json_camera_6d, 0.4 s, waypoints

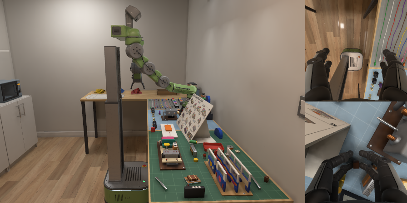R 280 144 1831, -27 95 14, -52 -27 81, 12, tips 18 -14 146, 18 15 146, -18 15 147, -18 -14 147. L -172 -158 2337, 0 97 23, 100 -1 4, 126, tips 18 74 147, 18 -74 147, -18 -74 147, -18 74 147. Base. Camera 1407, 0 -97 -24
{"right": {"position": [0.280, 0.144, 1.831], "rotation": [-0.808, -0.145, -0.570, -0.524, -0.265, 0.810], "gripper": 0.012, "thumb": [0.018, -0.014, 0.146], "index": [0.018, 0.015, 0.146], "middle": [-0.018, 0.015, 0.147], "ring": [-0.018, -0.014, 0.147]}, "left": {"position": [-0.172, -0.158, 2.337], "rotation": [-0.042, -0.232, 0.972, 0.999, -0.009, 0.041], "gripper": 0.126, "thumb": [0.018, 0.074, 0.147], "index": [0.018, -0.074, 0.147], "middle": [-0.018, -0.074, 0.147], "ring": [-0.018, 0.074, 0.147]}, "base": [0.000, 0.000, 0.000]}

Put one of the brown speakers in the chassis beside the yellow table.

{"right": {"position": [0.283, 0.100, 1.829], "rotation": [-0.809, -0.145, -0.570, -0.524, -0.265, 0.810], "gripper": 0.006, "thumb": [0.018, -0.014, 0.147], "index": [0.018, 0.014, 0.147], "middle": [-0.018, 0.014, 0.147], "ring": [-0.018, -0.014, 0.147]}, "left": {"position": [-0.172, -0.158, 2.337], "rotation": [-0.042, -0.232, 0.972, 0.999, -0.009, 0.041], "gripper": 0.126, "thumb": [0.018, 0.074, 0.147], "index": [0.018, -0.074, 0.147], "middle": [-0.018, -0.074, 0.147], "ring": [-0.018, 0.074, 0.147]}, "base": [0.000, 0.000, 0.000]}
